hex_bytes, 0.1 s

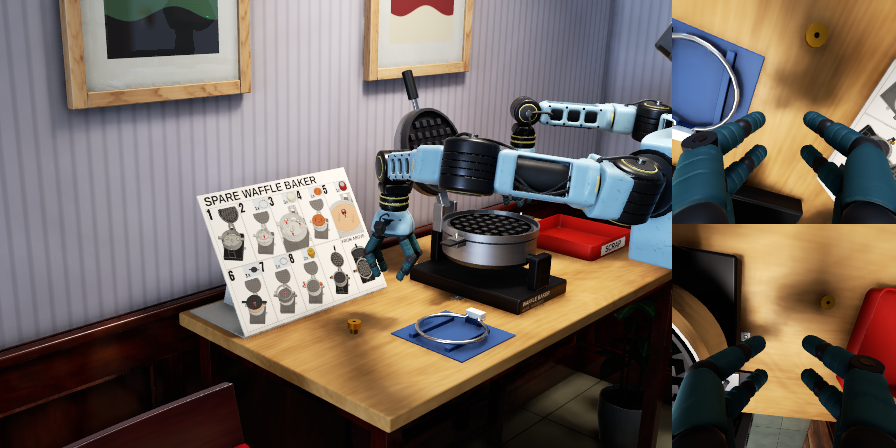R 463 492 1938, -1 100 1, 60 0 80, 33, tips 19 -24 131, 19 24 131, -19 25 131, -19 -24 131. L 123 553 1565, 0 100 0, -91 0 42, 34, tips 19 25 131, 19 -25 131, -19 -25 131, -19 25 131. Base. Camera 664, 0 28 96, 100 -1 0

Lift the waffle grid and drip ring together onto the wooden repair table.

71E74A7CA7FF805958B5C80080080080080080080080080080080080074481B7B2803805A05B1C800800800800800800800800800800800800800800800
